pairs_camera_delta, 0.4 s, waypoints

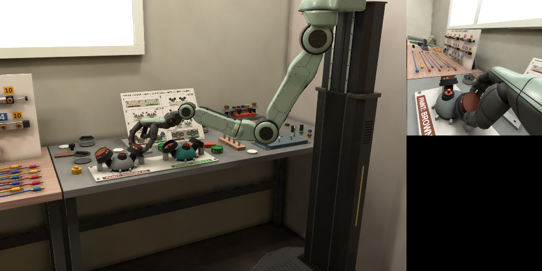R -281 41 1607, -46 89 2, -83 -44 35, 50, tips 19 20 149, 32 88 149, 8 89 149, -13 52 67. Base. Camera 568, 0 -96 -27

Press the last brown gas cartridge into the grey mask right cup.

position x=+3 y=-1 z=+1 rotation rx=-0.3 ry=+0.0 rz=-1.0 grip=+2 thumb thumb_x=+0 thumb_y=-1 thumb_z=+0 index index_x=-1 index_y=+1 index_z=+0 middle middle_x=+0 middle_y=+2 middle_z=+0 ring ring_x=+0 ring_y=+0 ring_z=+0 | base forward=+0 left=+0 turn_left=+0.0
